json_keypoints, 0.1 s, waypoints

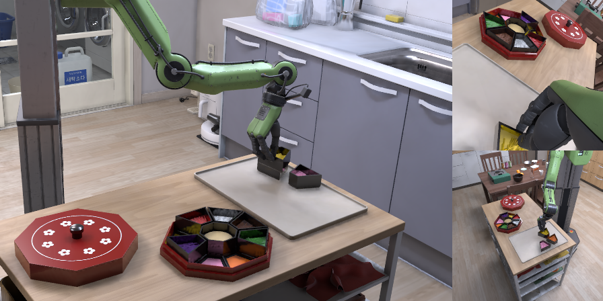R 492 -340 101, 28 8 -96, -86 -43 -28, 0, tips 15 38 124, 25 52 125, 6 54 125, -10 43 56. Base. Camera -15 -1855 788, 23 89 -39, 97 -22 5
{"arm": {"points": [458.8, -349.1, 215.9, 500.4, -335.6, 103.7, 483.3, -344.3, 98.1], "thumb": [15.0, 38.1, 123.9], "index": [24.6, 51.6, 125.4], "middle": [6.5, 53.9, 125.0], "ring": [-10.0, 42.9, 55.8]}, "base": [0.0, 0.0, 0.000]}

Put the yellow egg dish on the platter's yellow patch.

{"arm": {"points": [470.6, -349.2, 220.4, 508.7, -352.6, 106.2, 489.2, -356.7, 101.7], "thumb": [15.6, 47.0, 121.1], "index": [23.1, 46.7, 123.5], "middle": [5.9, 50.2, 123.4], "ring": [-10.0, 43.0, 55.7]}}
